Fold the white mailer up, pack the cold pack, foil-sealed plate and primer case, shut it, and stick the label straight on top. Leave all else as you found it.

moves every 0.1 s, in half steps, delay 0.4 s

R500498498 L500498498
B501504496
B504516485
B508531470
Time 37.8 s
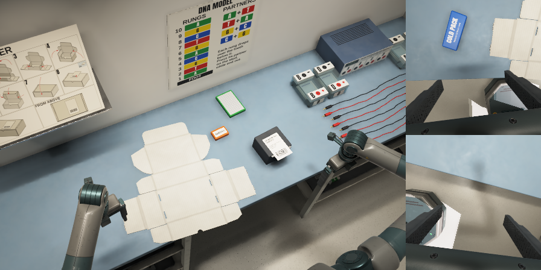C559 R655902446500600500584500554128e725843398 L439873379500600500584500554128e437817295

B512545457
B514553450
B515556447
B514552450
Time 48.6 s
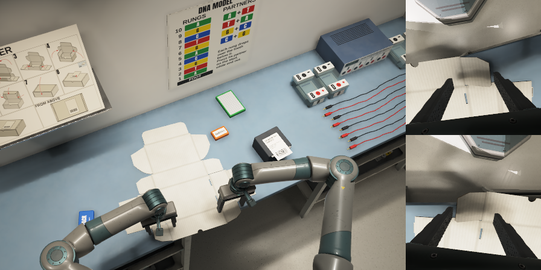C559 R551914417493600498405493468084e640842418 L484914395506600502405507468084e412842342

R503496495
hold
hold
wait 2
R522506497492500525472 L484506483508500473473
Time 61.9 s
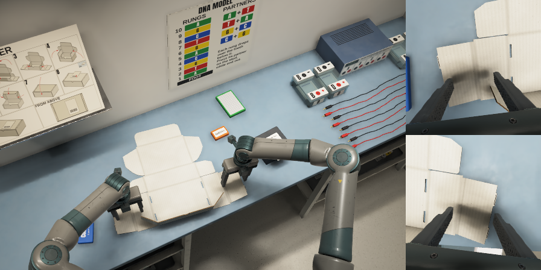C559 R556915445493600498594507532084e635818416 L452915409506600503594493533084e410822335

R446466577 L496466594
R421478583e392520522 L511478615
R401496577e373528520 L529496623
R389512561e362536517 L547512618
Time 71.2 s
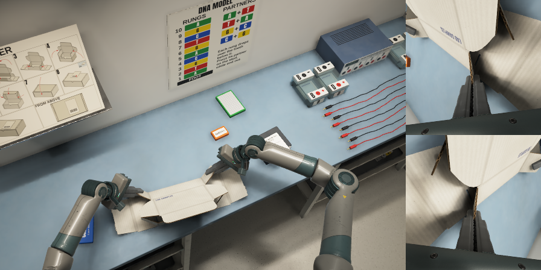C559 R529914453439579505424439521002e648860414 L463914432547578540450561439002e403862324

R502502516425530504500 L491504514442470454500
R502504518410548503500 L489506513429452445500e533506560
R504506516405564500500e460512512 L488508511423436444500e529502551
R504508509410578493500e481502505 L491508504423420453500
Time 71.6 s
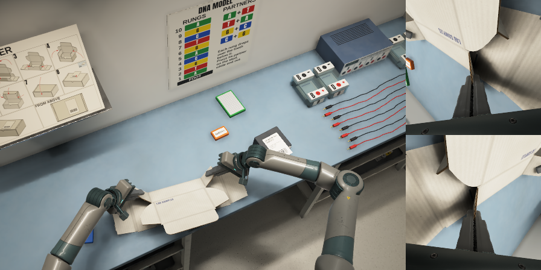C559 R529914453438578505424438521002e649860414 L463914431548578541451562439002e403862323

R506506501419590487500e499490502 L494508499426410464500
R504504493432592483500e516468500 L502504491436408474500e487472487
R503500485449592483500 L507502488449408483500e477462471
R501500479463588484500 L513500485460412489500e475460465
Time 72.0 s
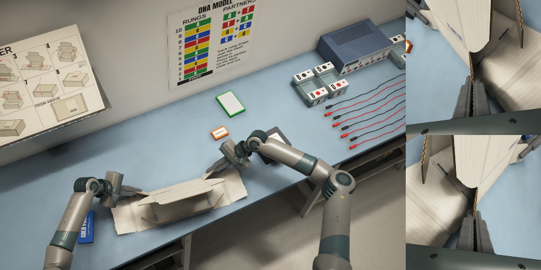C559 R530915456434574486436455562002e644863415 L460915433562574527484545412002e406864330

R498502476476582487500 L517502484472418494500e478460466
R494500475485574489500 L521500485479426499500e481456472
R494500475489566490500 L521500485486434501500
R492500475493562489500e489480507 L523498484488438503500
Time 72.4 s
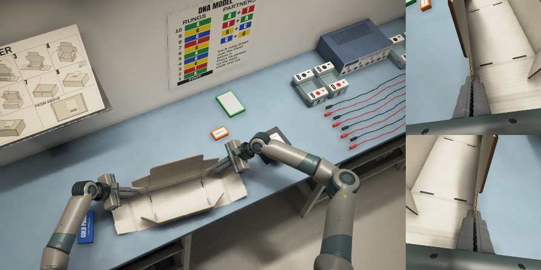C559 R532916455433574494481491598002e649858414 L459916432558574534541510410003e403859325

R490500476494562491500e481514507 L523498486491438504500e500482502
R488500476496564491500e469548507 L526498488493436504500e507510511
R486500477498564492500e455570509 L526498490493436504500e515542521
R485500479498566492500e436584509 L527498492495434503500e522564534
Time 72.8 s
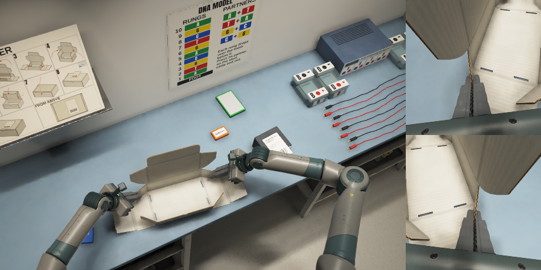C559 R532916452437576512517499599002e653852413 L461916429544577547571501430002e400854320

R483500479499572494500e418584511 L528498495497430503500e535572551
R481498482499572496500e407566514 L526498498499430502500e542562564
R492498492501530496500 L513498501499470502500
R503498503501478496500 L497500503500522502500
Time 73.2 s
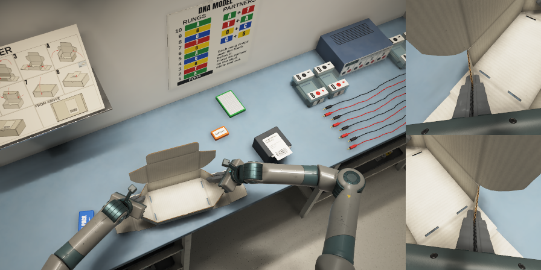C559 R530916448449579533555501583002e649860414 L465916427522580556594499465003e400857320

R510498508500456498500 L490498502500544502500
R510498506501466498500 L492498502500534502500
hold
R500498500
